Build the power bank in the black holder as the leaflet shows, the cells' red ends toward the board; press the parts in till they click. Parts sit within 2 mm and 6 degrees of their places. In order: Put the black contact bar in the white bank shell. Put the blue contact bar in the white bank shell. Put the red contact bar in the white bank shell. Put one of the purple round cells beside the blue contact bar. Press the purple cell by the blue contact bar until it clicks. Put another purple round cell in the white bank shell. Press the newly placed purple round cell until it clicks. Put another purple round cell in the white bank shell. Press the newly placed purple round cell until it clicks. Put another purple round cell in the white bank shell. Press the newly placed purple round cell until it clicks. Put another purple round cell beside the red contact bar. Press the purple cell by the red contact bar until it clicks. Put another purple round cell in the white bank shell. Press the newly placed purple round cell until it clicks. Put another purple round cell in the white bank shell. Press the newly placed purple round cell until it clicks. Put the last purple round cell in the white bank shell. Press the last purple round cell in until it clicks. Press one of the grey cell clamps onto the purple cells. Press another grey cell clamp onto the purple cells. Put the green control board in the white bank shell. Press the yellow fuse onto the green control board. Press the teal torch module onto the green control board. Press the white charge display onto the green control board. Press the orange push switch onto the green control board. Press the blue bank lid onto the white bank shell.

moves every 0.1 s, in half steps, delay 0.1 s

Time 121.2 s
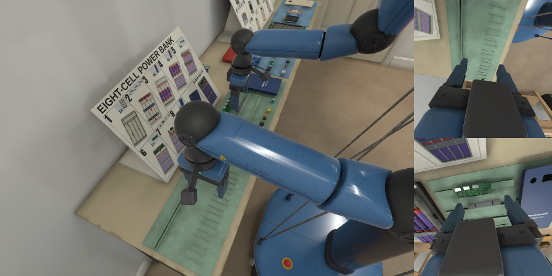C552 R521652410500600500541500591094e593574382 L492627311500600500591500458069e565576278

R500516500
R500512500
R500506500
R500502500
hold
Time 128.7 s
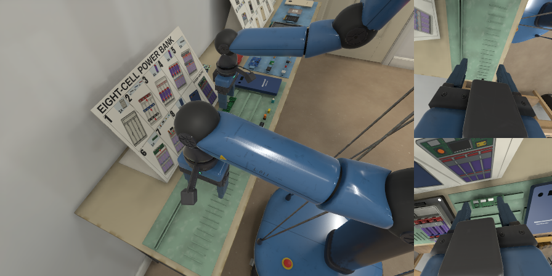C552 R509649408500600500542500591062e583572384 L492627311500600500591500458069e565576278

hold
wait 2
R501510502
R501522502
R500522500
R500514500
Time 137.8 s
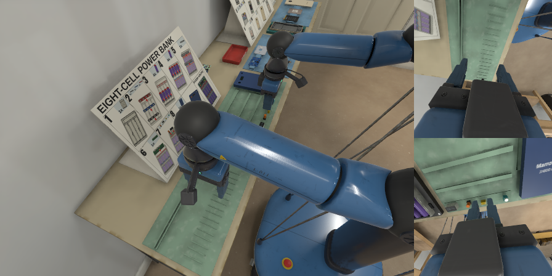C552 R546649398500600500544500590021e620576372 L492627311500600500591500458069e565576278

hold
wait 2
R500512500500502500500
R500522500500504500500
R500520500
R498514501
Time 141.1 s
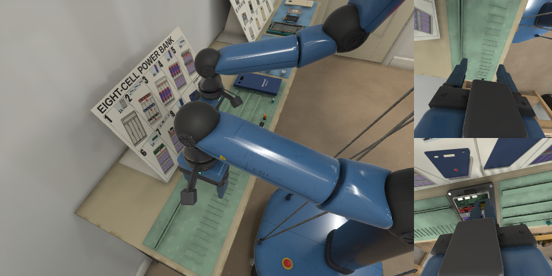C552 R496646377501600500543500590012e574568376 L492627311500600500591500458069e565576278

R501514502
R500508500
R500504500
hold
hold
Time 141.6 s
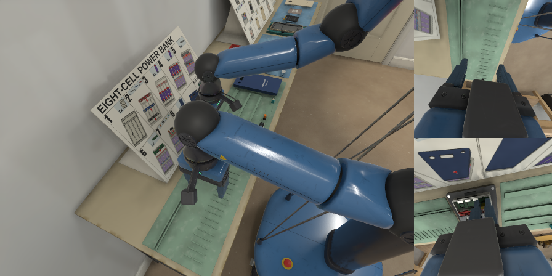C552 R496648377500600500543500590012e572568376 L492627311500600500591500458069e565576278

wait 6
R500502500
R500504500501498502500
R500504500
R500504500
R500506500
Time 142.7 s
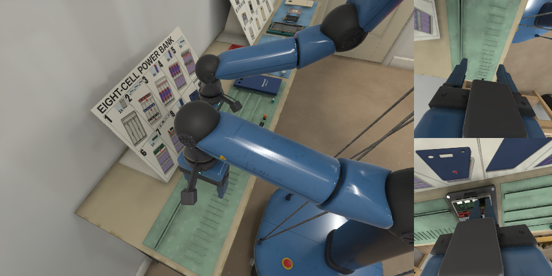C552 R496649377500600501542500591012e572568376 L492627311500600500591500458069e565576278

R500506500
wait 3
R500500500500500500514
R500500500500500500506
hold
hold
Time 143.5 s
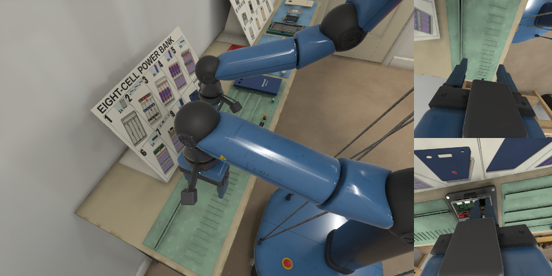C552 R495650377500600500542500591014e572568376 L492627311500600500591500458069e565576278

hold
hold
hold
hold
R500490500
R504480502
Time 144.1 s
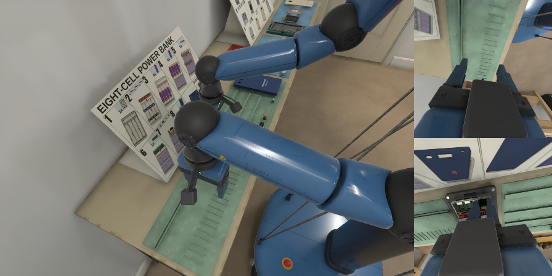C552 R495650377500600500542500591018e572568376 L492627311500600500591500458069e565576278

R515478509
R528482516
R543484525
R554484533
R569490542
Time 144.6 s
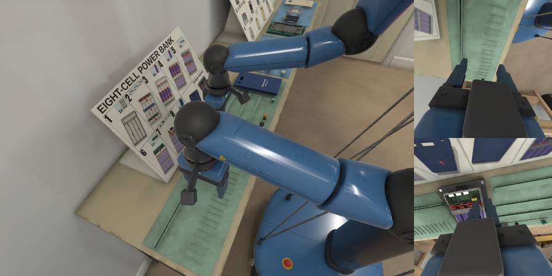C552 R503644381499600500542500591018e580571377 L492627311500600500591500458069e565576278

R580498549
R585502553
R587504551
R587504551
R584502551
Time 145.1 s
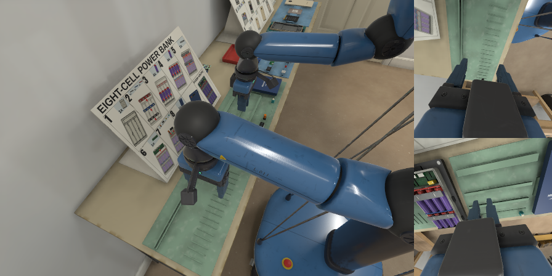C552 R525644395499600500542500591018e601576377 L492627311500600500591500458069e565576278

R584502551
R582504550
R570508544
R557512537
R542512528
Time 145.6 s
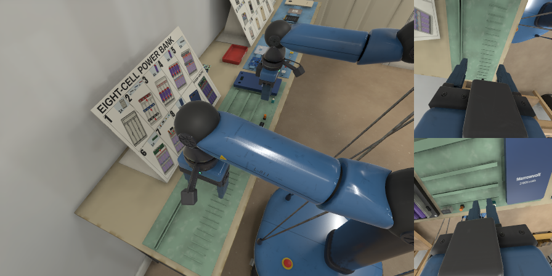C552 R546645408499600500542500591018e616576372 L492627311500600500591500458069e565576278

R530510519
R515510509
R505510503
hold
hold
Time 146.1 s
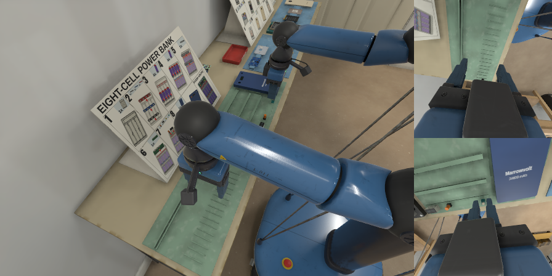C552 R552648411500600500542500591018e619576370 L492627311500600500591500458069e565576278

R499500498
hold
hold
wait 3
R501512502500512500500
R501522502500520500500
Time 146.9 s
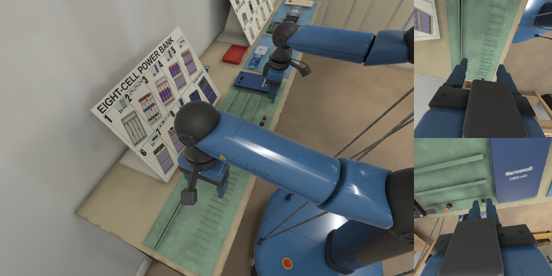C552 R552648411500600500542500591018e619576370 L492627311500600500591500458069e565576278

R503520500500514500500
R500514500500506500500
hold
hold
R500500500500500500482
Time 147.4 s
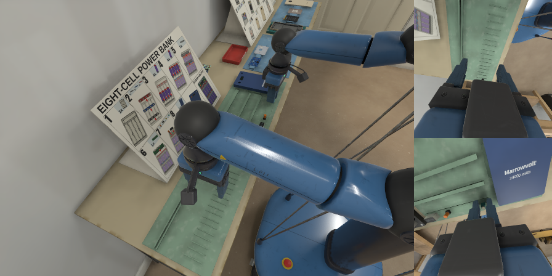C552 R552653411500600500551500586018e618576371 L492627311500600500591500458069e565576278

hold
hold
hold
hold
hold
hold
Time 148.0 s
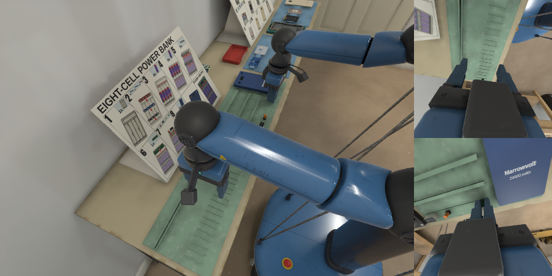C552 R552653411500600500551500586009e618576371 L492627311500600500591500458069e565576278

hold
R500484500
R499470498
R487468493
R472472484500498500500
R456472476
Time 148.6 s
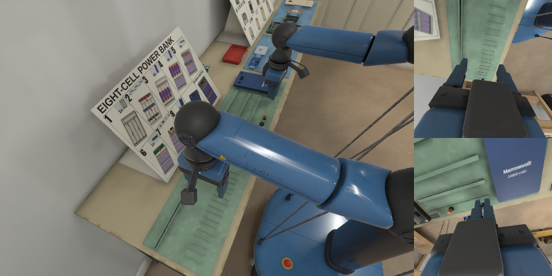C552 R551648411500600501551500586009e619576370 L492627311500600500591500458069e565576278

R442472469498496501500
R429482462
R417492456500496500500
R412496453500496500500
R410498451498496501500
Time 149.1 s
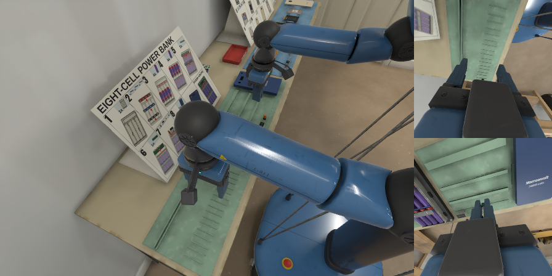C552 R533643402500600501548499588009e609576376 L492627311500600500591500458069e565576278

R410498451498496501500
R413498451498496501500
R414498453498496501500
R414498453498496501500
R425502460500496500500
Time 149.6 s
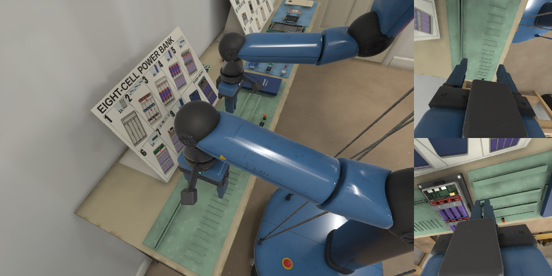C552 R509642388500600500545500589009e588573378 L492627311500600500591500458069e565576278

R440508469500496500500
R456512476
R469514484
R485516491
R496516498
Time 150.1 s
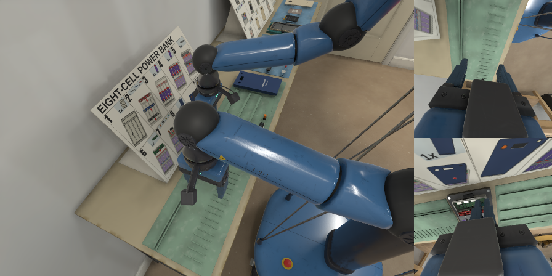C552 R494645380500600500543500590009e571567377 L492627311500600500591500458069e565576278

R500514500
R500508500
R500504500
R500502500500498500500
hold
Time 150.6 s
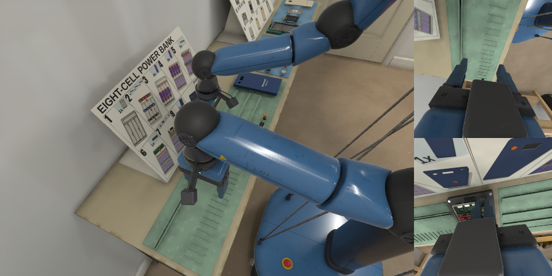C552 R493648380500600500543500590009e570567377 L492627311500600500591500458069e565576278

hold
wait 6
R500502500501500502500
R500506500
R502506499
R500506500
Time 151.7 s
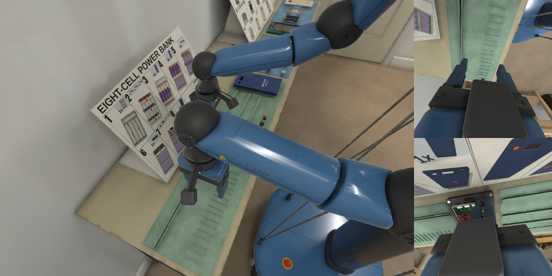C552 R493649380499600501542500591009e570567377 L492627311500600500591500458069e565576278

R500506500
R500504500
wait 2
R500502500
R500500500500500500515
R500500500500500500507
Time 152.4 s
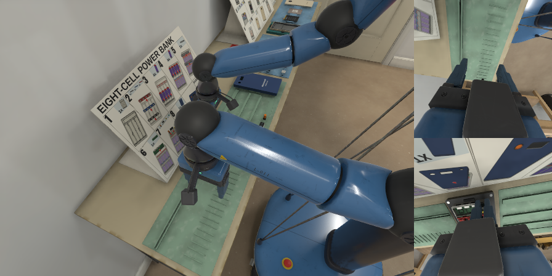C552 R493650380499600501542500591009e569566377 L492627311500600500591500458069e565576278

hold
hold
hold
hold
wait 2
R500490500
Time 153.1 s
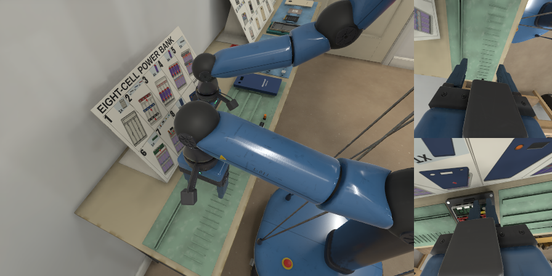C552 R493650380499600501542500591016e569566377 L492627311500600500591500458069e565576278

R503480500
R517478499
R533482500
R550484499500502500500
R564484500500502500520
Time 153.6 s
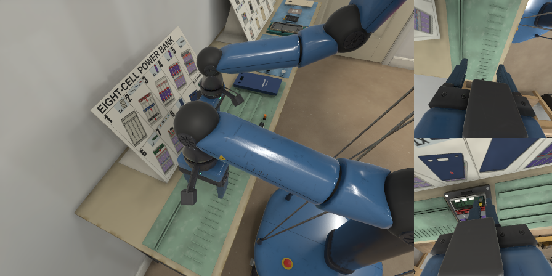C552 R498645380499600501542500591016e575569377 L492627311500600500591500458069e565576278

R581490500500502500500
R594498500499502498500
R601504499499502498500
R598506499499504498500
R584508497
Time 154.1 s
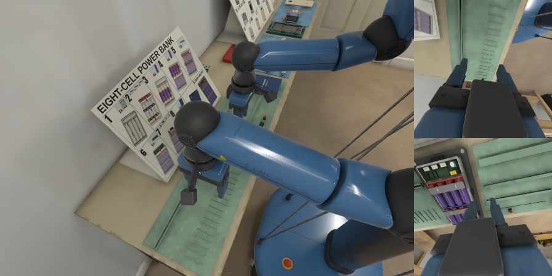C552 R522644379499600500544500590036e599575376 L492627311500600500591500458069e565576278

R567512498
R550512499
R536512500
R518512501
R506510501
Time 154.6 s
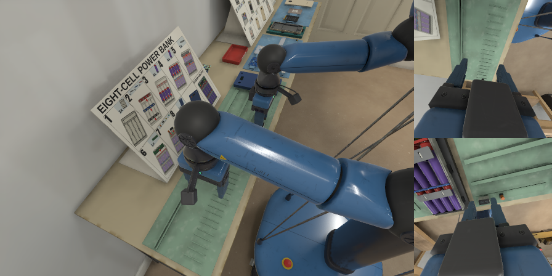C552 R536647379500600500545500589036e615576375 L492627311500600500591500458069e565576278

hold
hold
hold
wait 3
R500512500500496500500
R500522500500492500500
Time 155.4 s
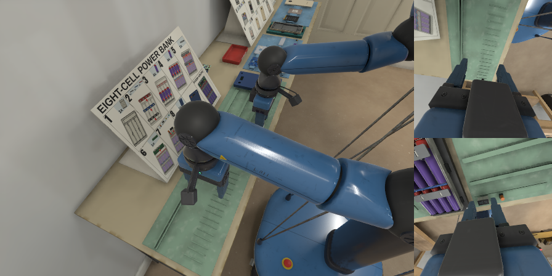C552 R537648379500600500545500590036e616576375 L492627311500600500591500458069e565576278

R500520500
R500514500
R500508500
R500502500
hold
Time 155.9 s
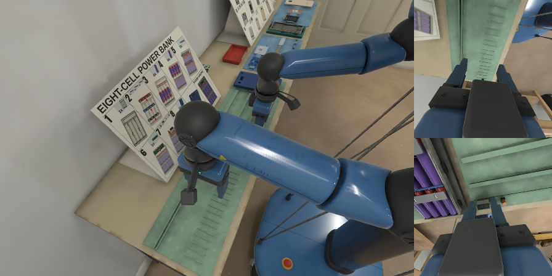C552 R537652379500600500542500591036e615576375 L492627311500600500591500458069e565576278

R500500500500500500464
hold
hold
R500498500
hold
hold
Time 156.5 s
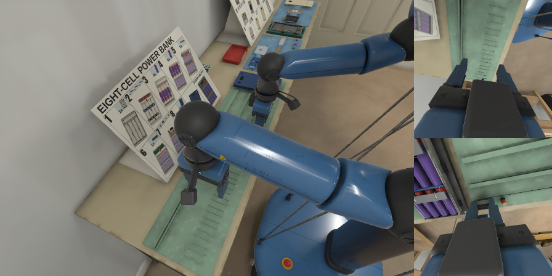C552 R536652379500600500542500591027e615576375 L492627311500600500591500458069e565576278

hold
R500486500
R497472500
R485468497
R469470494
R450468491
